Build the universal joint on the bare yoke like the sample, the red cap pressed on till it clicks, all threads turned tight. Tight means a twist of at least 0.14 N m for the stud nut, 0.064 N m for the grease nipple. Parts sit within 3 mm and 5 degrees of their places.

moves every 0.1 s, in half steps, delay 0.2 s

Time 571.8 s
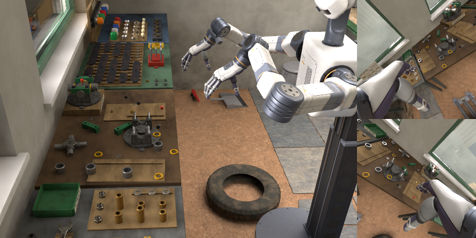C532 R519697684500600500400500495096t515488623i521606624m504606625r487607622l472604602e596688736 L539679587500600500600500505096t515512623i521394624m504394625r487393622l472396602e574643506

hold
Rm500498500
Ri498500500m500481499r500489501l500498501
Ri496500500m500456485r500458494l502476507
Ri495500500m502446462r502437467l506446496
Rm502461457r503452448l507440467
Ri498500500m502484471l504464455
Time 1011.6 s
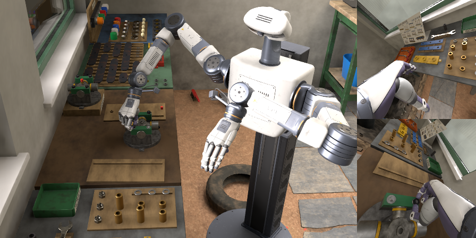C532 R445746628500600500465500406007t517530607i518561608m506543573r490540566l479539559e495652702 L527696506500600500566500575096t515512623i521394624m504394625r487393622l472396602e610660475

Rt502519491i503485490m500500497r500500497l500500497
Rt502524487i504480486
Ri505479485m500500497r500500497l501500497
Rt503524486i505477484m500500497r500500497
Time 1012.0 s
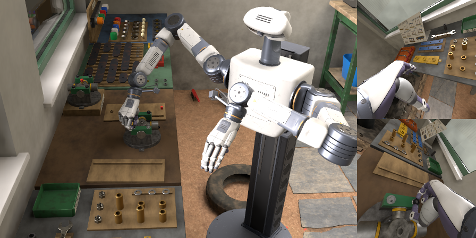C532 R445746628500600500465500406007t518530606i518560608m506543572r490540565l479539558e495652702 L527696506500600500566500575096t515512623i521394624m504394625r487393622l472396602e610660475

Rt503524485m501500497r500500497l500500498
Rm501500497r500500497l500500498
hold
Rm500500497r500501497l500501498
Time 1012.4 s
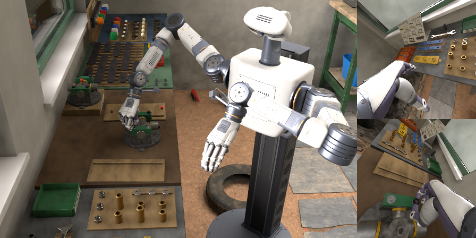C532 R445746628500600500465500406006t518531607i518560608m506543568r491540561l479540555e495652702 L527696506500600500566500575096t515512623i521394624m504394625r487393622l472396602e610660475

R500504500500508500500
R500504500500522500500
R498504500500528500500i505476483m500501498r499501499l500501499
R498504500500524500500
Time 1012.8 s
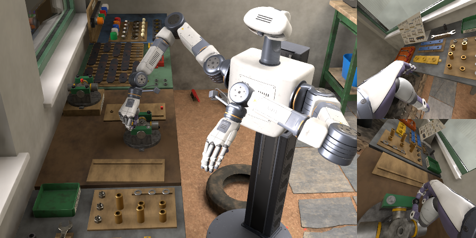C532 R445746628500600500461500408006t517531607i519561609m507543565r491541557l479541552e495651702 L527696506500600500566500575096t515512623i521394624m504394625r487393622l472396602e610660475

R498502504500520500500
R498502506500520500500i505478484m500501500r500501499l500501499
R502502502498518500500
R502502500500520500500
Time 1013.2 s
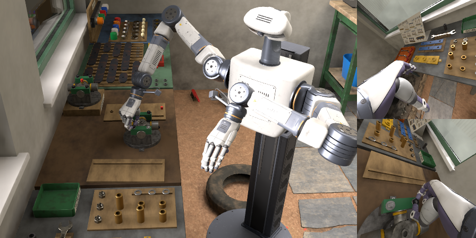C532 R445746628500600500446500416005t517532607i518559608m507544563r490541557l478541552e492641695 L527696506500600500566500575096t515512623i521394624m504394625r487393622l472396602e610660475

R500504500500524498500
R500504500500526498500
R500504502500532500500
R500504502500536500500
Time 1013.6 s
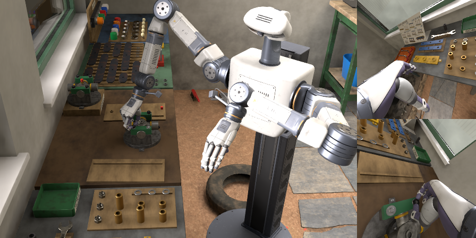C532 R445746628500600499434500425005t515532607i518559608m507545563r490542556l478542551e483626676 L527696506500600500566500575096t515512623i521394624m504394625r487393622l472396602e610659475

R500504502502538500500
R500504502502532498500
R500504502502518498500
R500504502500508500500
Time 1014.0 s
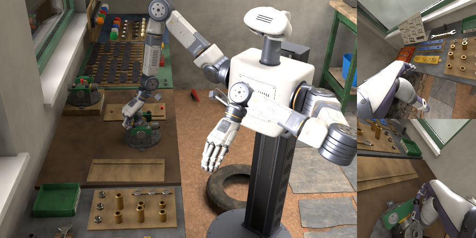C532 R445746628499600499418499442005t514532607i518560608m507545563r490542556l478542551e479620661 L527696506500600500566500575096t515512623i521394624m504394625r487393622l472396602e610659475

hold
hold
Rt505515492i503485491r500501500
Rt501503499i500497499r500501500
Rt500498500i500501500r500499500
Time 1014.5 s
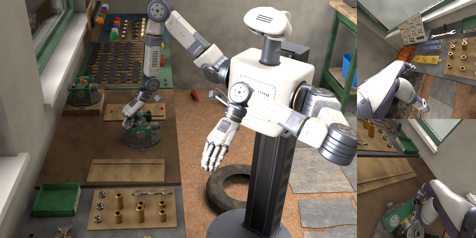C532 R446746628499600499416499446005t514532607i518560608m507545563r490542556l478542551e478619657 L527696506500600500566500575096t515512623i521394624m504394625r487393622l472396602e610660475

Rt500495501i500504500r500499500
Rt500495500i500505500
Rt500497500
Rt501500499i500503500m500500501
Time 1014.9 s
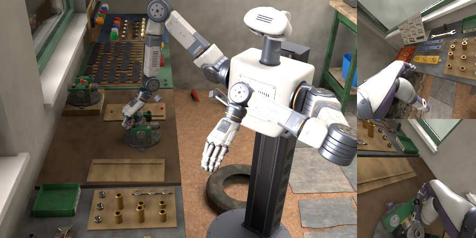C532 R446746628499600499415499447008t513530607i518561608m507545563r490542556l478542551e478619657 L527696506500600500566500575096t515512623i521394624m504394625r487393622l472396602e610660475

hold
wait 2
R498492500
R500480500
R500458500t501500500m500499504r500499504l500499501
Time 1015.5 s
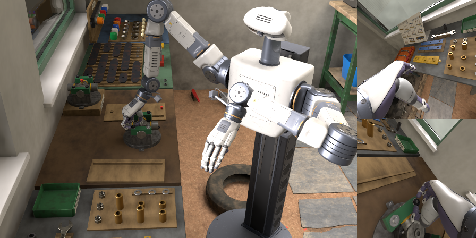C532 R445746628500600499415499447012t514528607i518566608m507545564r490542556l478542551e477620657 L527696506500600500566500575096t515512623i521394624m504394625r487393622l472396602e610660475

R500436500t502500500i499499500m500499506l501497503
R500414500m500500506r500499507l501498506
R502408500t502501500i500499500m500500505l500499504
R502440502m499499504r500500504
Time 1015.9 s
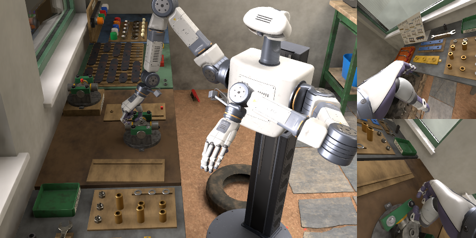C532 R445738628499600499415499447012t515528607i518566608m507544568r490541559l478541552e485613658 L527696506500600500566500575096t515512623i521394624m504394625r487393622l472396602e610659475

R500478502l500500502
Rm500500502r500500502
hold
Rl500500502
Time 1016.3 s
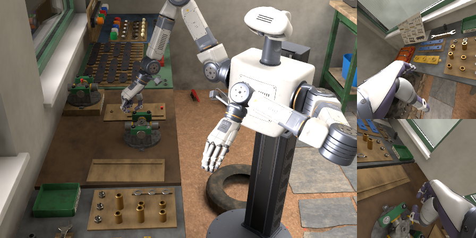C532 R446725628499600499415499447010t517529607i518565608m506543573r490540565l478540557e498605662 L528696506500600500566500575096t515512623i521394624m504394625r487393622l472396602e610660475

hold
R502498498
R500498498e504500504
Rl501499500e504502506
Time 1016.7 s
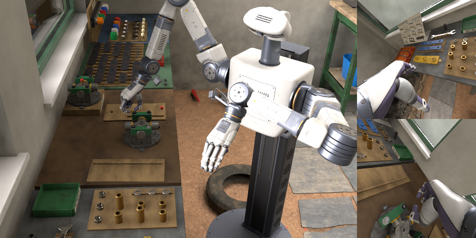C532 R445725628500600500415499447010t517529607i518565608m506544574r490540566l478540559e498605662 L527696506500600500566500575096t515512623i521394624m504394625r487393622l472396602e610660475

hold
hold
R500498500 L500498500
R500490500e500490500 L500490500e500490500
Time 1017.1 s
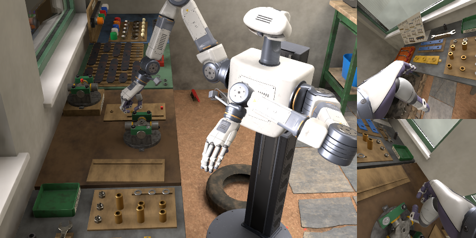C532 R445725628500600499415499447010t517529607i518565608m506544574r490540566l479539560e498606663 L527696506500600500566500575096t515512623i521394624m504394625r487393622l472396602e610660475

R500474500e498472500 L500474500e500474500
R500458500e500458500 L500458500e500460500
R500452500e502454500 L500452500e500456500
R500456500e502456500 L500456500e500456500
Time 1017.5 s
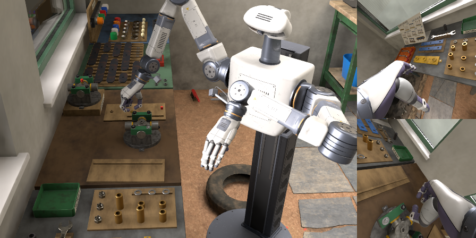C532 R445722628500600500415499447010t517529607i518565608m506544574r490540566l479539559e499603663 L527693506500600500566500575096t515512623i521394624m504394625r487393622l472396602e610657475

R500466500e494464498 L500468500e500464500
R500484500e494480498 L500484500
hold
hold
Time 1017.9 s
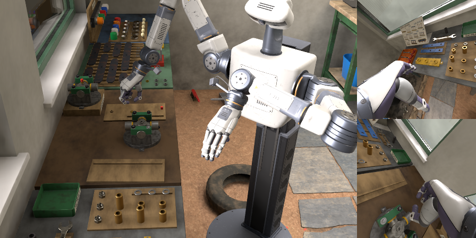C532 R446713628499600499415499447010t517529607i518565608m506544574r490540566l479539559e499594663 L527684506500600500566500575096t515512623i521394624m504394625r487393622l472396602e610648475

hold
hold
R488500497504498494500
R474502494511496489500 L500500500
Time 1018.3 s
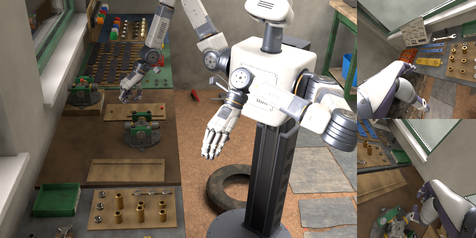C532 R445713628500600499415499447010t517529607i518565608m506544574r490540566l479539559e498593663 L527684506500600500566500575096t515512623i521394624m504394625r487393622l472396602e610647475

R455506488517492481500
R437508481524490476500
R427510480528488474500e436542493
R423510478530488472500e428560502
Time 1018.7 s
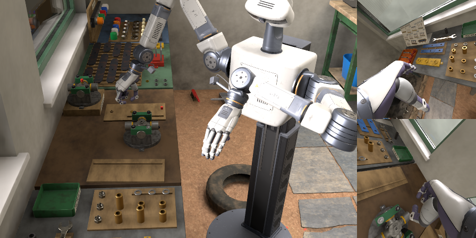C532 R441713627507599507417510445010t517529607i518565608m506544574r490540566l479539559e495595661 L527683506500600500566500575096t515512623i521394624m504394625r487393622l472396602e610647475

R423510482532488474500e422570494
R425510482532488474500e422568466
R427510482532488474500e426562440
R433508481530488476500
